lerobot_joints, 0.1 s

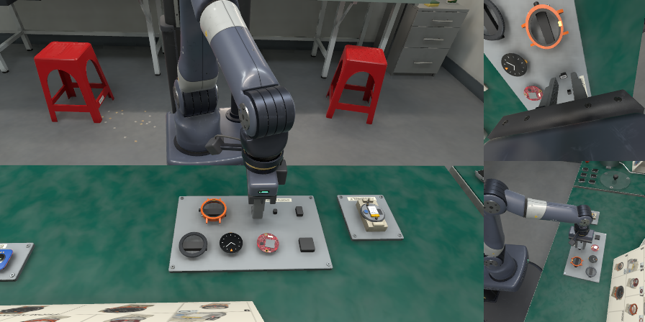R joints -11 25 82 1 73 -70, 490 87 32, -1 1 -100, -99 15 1, 28. Torso joints 284. Camera 861 -35 513, -71 16 -68, 19 98 4
{"j1.pos": -11.0, "j2.pos": 24.9, "j3.pos": 82.0, "j4.pos": 0.7, "j5.pos": 73.5, "j6.pos": -70.5, "grip.pos": 25, "t1.pos": 283.8}

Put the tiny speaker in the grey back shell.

{"j1.pos": -11.1, "j2.pos": 24.8, "j3.pos": 81.9, "j4.pos": 0.6, "j5.pos": 73.6, "j6.pos": -70.4, "grip.pos": 9, "t1.pos": 283.8}
